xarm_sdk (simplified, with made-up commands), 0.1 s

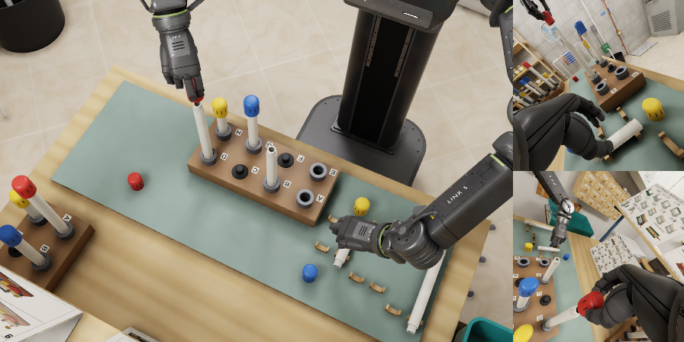R 525 -238 340, 0 0 -100, 77 64 0, 23, tips 13 21 105, 20 57 106, 6 57 105, -8 36 47, -18 35 43. L 565 125 85, -11 -9 -99, 0 100 -9, 32, tips 13 -17 104, 20 -61 106, 5 -61 105, -8 -34 56, -18 -32 50. Base. Camera 996 155 1155, -40 -23 -89, -45 89 -3
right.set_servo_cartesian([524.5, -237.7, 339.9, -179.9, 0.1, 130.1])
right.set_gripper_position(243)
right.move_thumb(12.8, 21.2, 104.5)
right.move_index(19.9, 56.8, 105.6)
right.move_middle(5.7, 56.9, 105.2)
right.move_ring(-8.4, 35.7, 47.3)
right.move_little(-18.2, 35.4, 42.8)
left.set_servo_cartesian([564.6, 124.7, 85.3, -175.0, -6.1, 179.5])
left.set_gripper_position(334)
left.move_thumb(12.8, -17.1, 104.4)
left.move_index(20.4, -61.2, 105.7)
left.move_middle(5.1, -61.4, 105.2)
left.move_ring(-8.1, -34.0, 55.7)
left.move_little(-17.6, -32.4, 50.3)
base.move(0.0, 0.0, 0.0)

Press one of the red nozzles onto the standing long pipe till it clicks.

right.set_servo_cartesian([524.9, -238.0, 336.1, -179.9, 0.1, 130.1])
right.set_gripper_position(88)
right.move_thumb(14.8, 44.7, 96.4)
right.move_index(18.2, 45.1, 102.4)
right.move_middle(5.0, 44.8, 100.4)
right.move_ring(-8.7, 35.5, 47.4)
right.move_little(-17.8, 34.9, 42.9)
left.set_servo_cartesian([564.6, 123.8, 75.5, -175.0, -6.1, 179.5])
left.set_gripper_position(335)
left.move_thumb(12.8, -16.5, 104.4)
left.move_index(20.4, -61.1, 105.8)
left.move_middle(5.1, -62.0, 105.3)
left.move_ring(-8.2, -34.1, 55.7)
left.move_little(-17.9, -32.9, 49.9)
